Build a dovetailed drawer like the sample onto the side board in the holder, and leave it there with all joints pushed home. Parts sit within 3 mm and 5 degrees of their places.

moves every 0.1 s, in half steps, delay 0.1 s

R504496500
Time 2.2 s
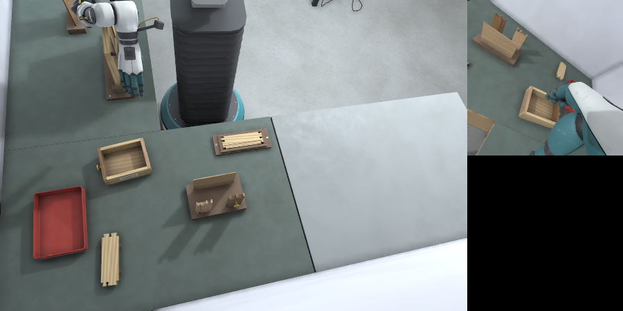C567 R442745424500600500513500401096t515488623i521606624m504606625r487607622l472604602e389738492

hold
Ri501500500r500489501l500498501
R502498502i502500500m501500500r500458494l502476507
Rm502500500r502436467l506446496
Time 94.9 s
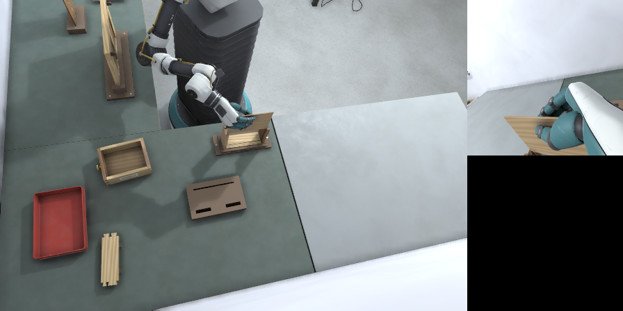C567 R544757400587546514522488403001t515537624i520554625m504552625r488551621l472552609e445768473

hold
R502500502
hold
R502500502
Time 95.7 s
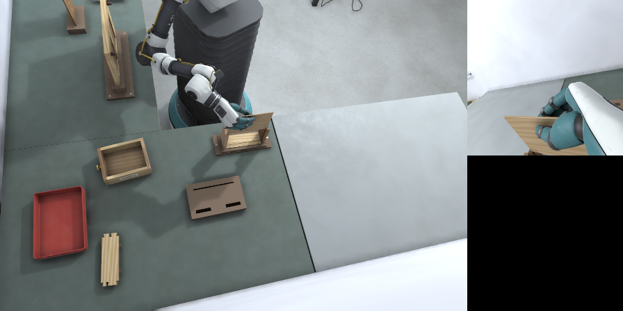C567 R544758400588545515523488403001t515537624i520554625m504552625r488551621l472552609e445768473

R502500500
R502502502
R502502502
R502502502
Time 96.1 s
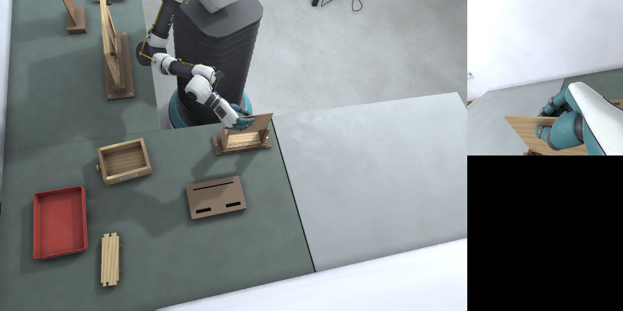C567 R544759400588545515523488403001t515537624i520554625m504552625r488551621l472552609e445768473

hold
hold
hold
R502510502499500506500
R502522502497500512500
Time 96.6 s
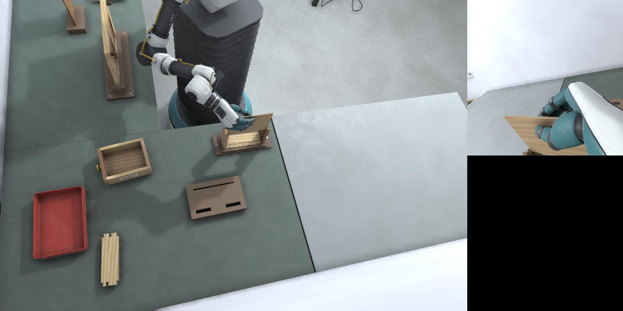C567 R544760400587546515523489403001t515537624i520554625m504552625r488551621l472552609e446769474

R504532502496500518500
R504536502496500520500
R504538502496500520500
R504538502496500520500
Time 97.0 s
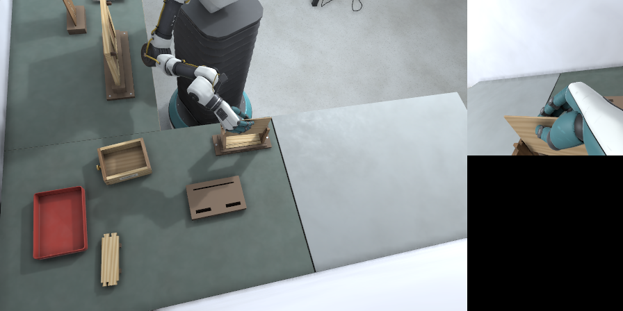C567 R544767400582556514524489404001t515537624i520554625m504552625r488551621l472552609e449771475

R504538502496500520500
R504538502496500520500
R504538502494500519500
R504538502494500519500
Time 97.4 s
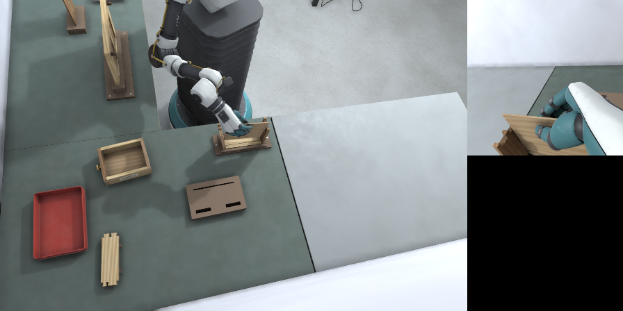C567 R544776400573567512526489404001t515537624i520554625m504552625r488551621l472552609e458776479

R504538502496500520500t500504499m500497498
R504536502496500518500
R502532502496500514500
R502524502497500508500
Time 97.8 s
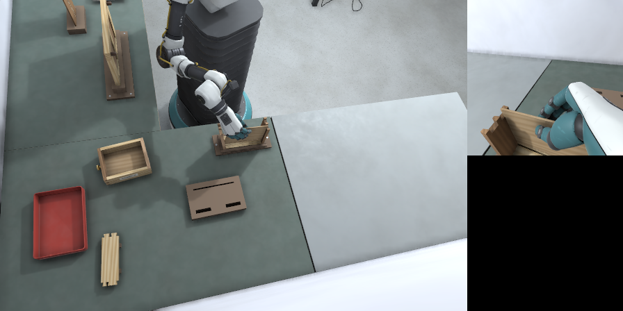C567 R544783400566575510527490404001t515537624i520553625m504552625r488551621l472552609e463778481

R502516502
R500514502500502502500
R500512502
R500512502
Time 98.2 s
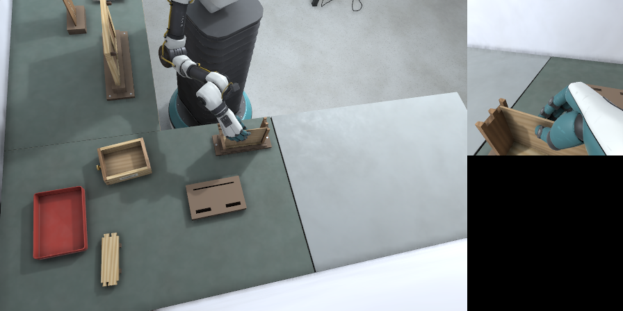C567 R544787400564576509527489404001t515537624i520553625m504552625r488551621l472552609e465779483

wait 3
R502502502
hold
Rt499505499i500497499m500499500
R502502504
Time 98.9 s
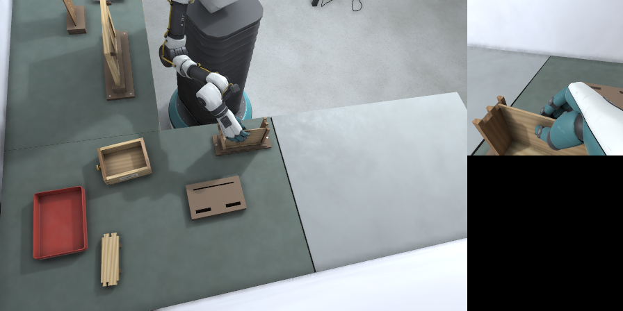C567 R544788400564577509526489404000t516537624i521553625m504552625r488551621l472552609e465779484

hold
R502504502
hold
hold
R502502502
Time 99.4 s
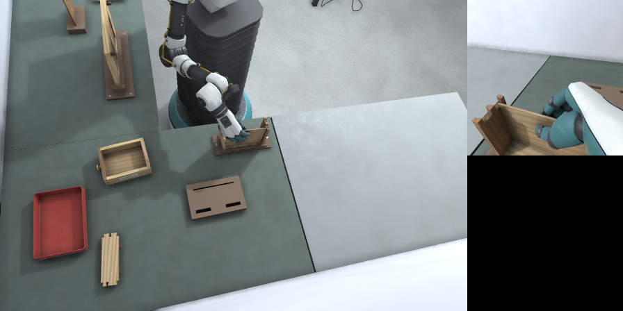C567 R544789400564577509526489404000t516537625i521553625m504552625r488551621l472552609e465779484

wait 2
R502502502
hold
R502504502
R502504504
hold
R502502502t498505498
